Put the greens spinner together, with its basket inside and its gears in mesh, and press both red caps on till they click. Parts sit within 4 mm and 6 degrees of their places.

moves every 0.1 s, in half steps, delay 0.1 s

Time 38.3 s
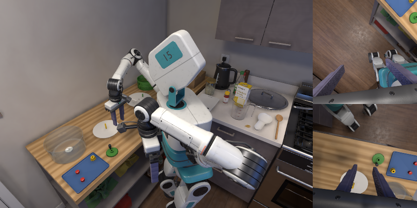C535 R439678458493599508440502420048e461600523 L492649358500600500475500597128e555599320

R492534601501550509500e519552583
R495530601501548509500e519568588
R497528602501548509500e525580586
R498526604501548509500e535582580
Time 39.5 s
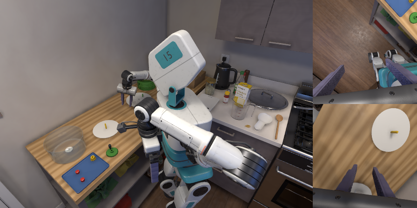C535 R439694527484597517404481521048e492655568 L492649358500600500475500597128e555599320

R510506610499550513500e581536507
R513504611499548513500e578524502
R512504609500548514500e579508501
R513504608498548516500e577494497
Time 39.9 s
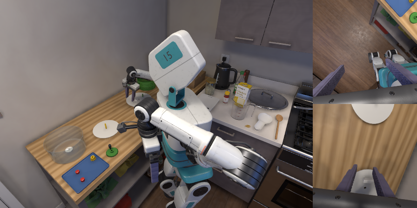C535 R441696551482596520421473555048e510665570 L492649358500600500475500597128e555600320

R513502608498546516500e573484495
R515500607497546517500e569476493
R517500606495548515500e558470493
R517500606495548515500e543482493
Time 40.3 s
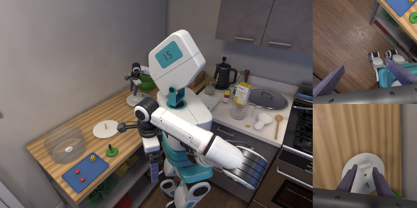C535 R445697575479595524450468580048e527662569 L492649358500600500475500597128e555599320

R515500607495546518500e531500492
R518502608496546519500e523510492
R518502605495546518500e511512495
R518502605493544519500e505512497
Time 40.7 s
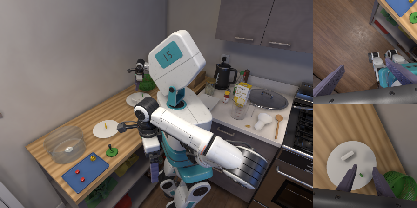C535 R449697599477593528486468594048e534661567 L492649358500600500475500597128e555599320

R518502605493544519500e497510499
R520502604493546519500e496506501
R520502604494546520500e489506502
R520502604494544520500e480502506
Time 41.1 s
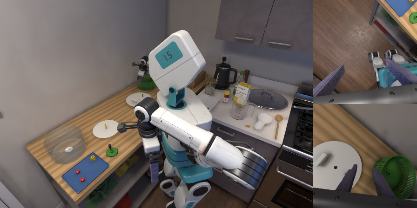C535 R454698622474591531524475594048e534663567 L492649358500600500475500597128e555600320

R520504604493544519500e471500507
R520506604491544520500e462498508
R519506602493544522500e454494511
R517506596494542520500
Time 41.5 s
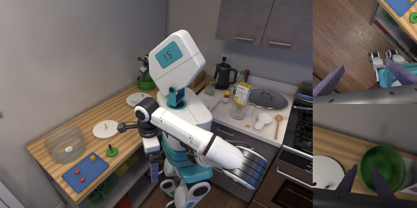C535 R460699646471590534557488581048e527662569 L492649358500600500475500597128e555599320

R516506583495536518500
R511504560496526512500
R505502537497516507500
R499500517
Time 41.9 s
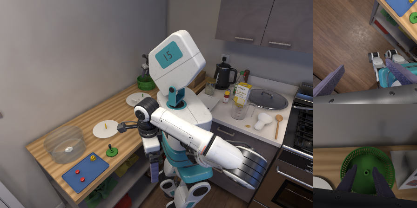C535 R463701662469588536576500565048e516658571 L492649358500600500475500597128e555599320

hold
R498498501503500501500
hold
hold
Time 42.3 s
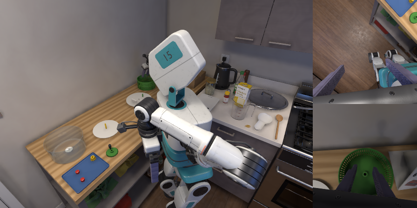C535 R463701663469587537577500564048e514657571 L492649358500600500475500597128e555599320

hold
hold
R504510502
R508524505
R510548505
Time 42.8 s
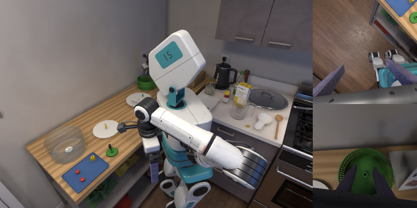C535 R463701663469587537577500564048e514658571 L492649358500600500475500597128e555599320

R508568505
R505578504
R503576501e494534499
R500564500
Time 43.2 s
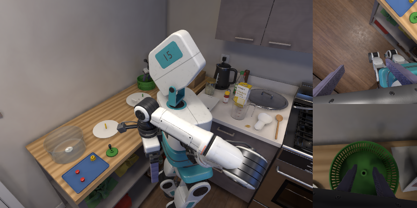C535 R465715664469587537577500564048e516663570 L492649358500600500475500597128e555599320

R499550498
R502536499
R502524499
R500512500
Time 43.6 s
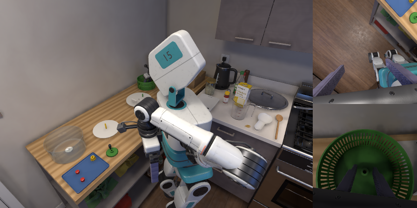C535 R465727664469587537577500564048e515668569 L492649358500600500475500597128e555599320

hold
R500500500
R500500500500500500460
R500500500500500500460
R500500500500500500460
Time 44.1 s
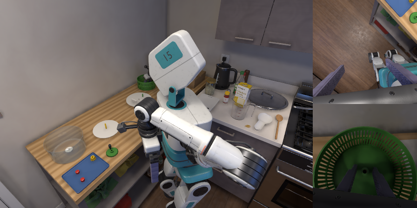C535 R465729664469587537577500564048e514668569 L492649358500600500475500597128e555599320

hold
R500500500500500500465
hold
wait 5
R500486500
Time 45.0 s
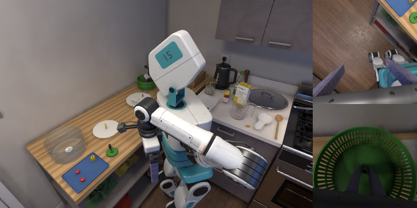C535 R465729664469587537577500564023e514668569 L492649358500600500475500597128e555599320

R498470497
R489446483499496498500
R481428467499492498500e526490500
R468428444500490500500
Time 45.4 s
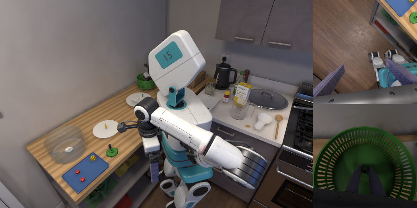C535 R465722663469588537576500565023e517666569 L492649358500600500475500597128e555599321

R461440425500490500500
R455450412499490498500
R450456409497490499500e521504496
R449464407497490499500e512506497
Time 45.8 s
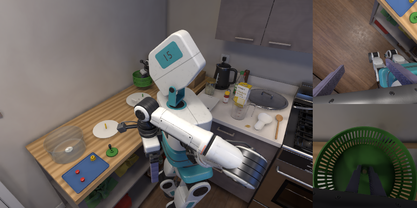C535 R456708647467588535571499570023e526667568 L492649358500600500475500597128e555599321

R448470405497490499500e506504498
R448474405497490499500e500500500
R447476404497490499500e494498502
R445478402497490499500e489498502
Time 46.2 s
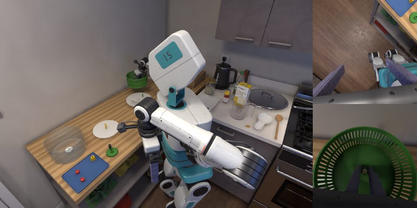C535 R445701627466588532566499575023e528667568 L492649358500600500475500597128e555599321

R445480402497490499500e483496504
R445482402497488499500e477494505
R448484402497488499500e473494506
R447484404498490501500
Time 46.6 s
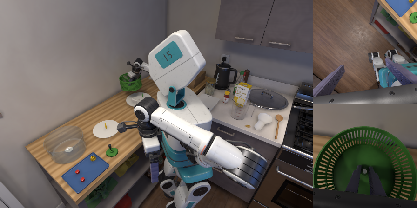C535 R433697605464589528560499580023e524666568 L492649358500600500475500597128e555599320

R447484404498490501500
R448486402497490499500
R448488402498490501500
R447488404500490500500e445484503
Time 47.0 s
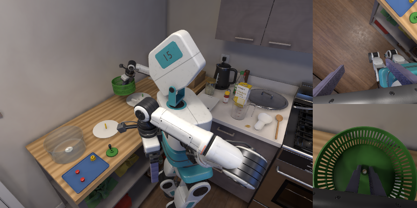C535 R422693583462589525554500584023e516662570 L492649358500600500475500597128e555599320

R447488404500490500500
R447488404498490501500
R448492402498490501500
R448492402498490501500
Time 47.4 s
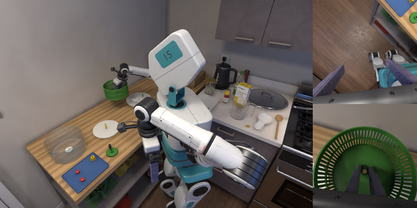C535 R410691562460589522548500588023e503657570 L492649358500600500475500597128e555599320

R448492402500490500500
R447492404500488500500
R447494404498488501500
R448494402499490503500
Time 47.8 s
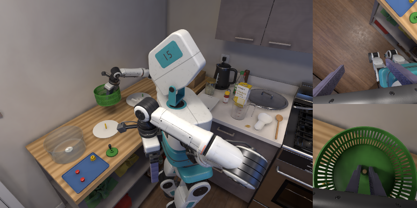C535 R398690540459589519541499591023e486649567 L492649358500600500475500597128e555599320

R448494402499490503500
R447494404498490501500
R448496402498490501500
R448496402501490502500e431474442
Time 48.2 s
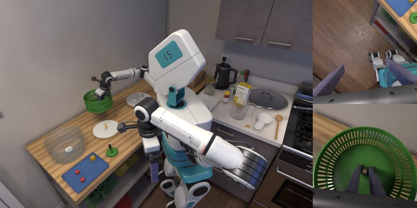C535 R386689518457589515534500594023e469643558 L492649358500600500475500597128e555599320

R448496405501490502500e435474437
R447496404499490503500e440480434
R448500402499490503500e441486428
R449500404499490503500e446488425
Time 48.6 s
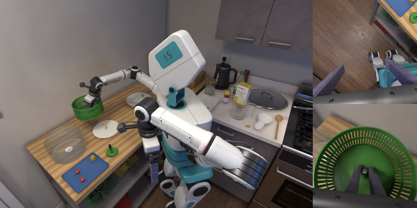C535 R374688496456589512527500596023e454638543 L492649358500600500475500597128e555599321

R448500402499490503500
R448502402499490503500
R447504404499490503500
R448504405501490504500
